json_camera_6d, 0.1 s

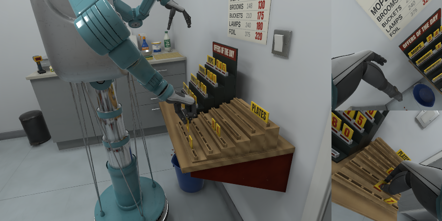R 83 39 816, 18 89 42, 98 -19 -2, 0, tips 15 39 124, 16 54 126, 7 44 70. L 73 -467 1175, 9 90 42, -98 15 -11, 96, tips 15 12 123, 21 -106 124, 4 -106 125. Base. Camera 479, -9 -90 -42
{"right": {"position": [0.083, 0.039, 0.816], "rotation": [-0.059, -0.419, 0.906, 0.982, -0.190, -0.023], "gripper": 0.000, "thumb": [0.015, 0.039, 0.124], "index": [0.016, 0.054, 0.126], "middle": [0.007, 0.044, 0.070]}, "left": {"position": [0.073, -0.467, 1.175], "rotation": [0.160, 0.406, -0.900, -0.983, 0.149, -0.108], "gripper": 0.096, "thumb": [0.015, 0.012, 0.123], "index": [0.021, -0.106, 0.124], "middle": [0.004, -0.106, 0.125]}, "base": [0.000, 0.000, 0.000]}

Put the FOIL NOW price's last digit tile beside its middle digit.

{"right": {"position": [0.085, 0.012, 0.860], "rotation": [-0.060, -0.418, 0.906, 0.982, -0.188, -0.021], "gripper": 0.000, "thumb": [0.016, 0.044, 0.123], "index": [0.017, 0.048, 0.124], "middle": [0.007, 0.044, 0.068]}, "left": {"position": [0.074, -0.467, 1.176], "rotation": [0.160, 0.405, -0.900, -0.983, 0.149, -0.108], "gripper": 0.096, "thumb": [0.015, 0.012, 0.123], "index": [0.021, -0.106, 0.124], "middle": [0.004, -0.106, 0.125]}, "base": [0.000, 0.000, 0.000]}
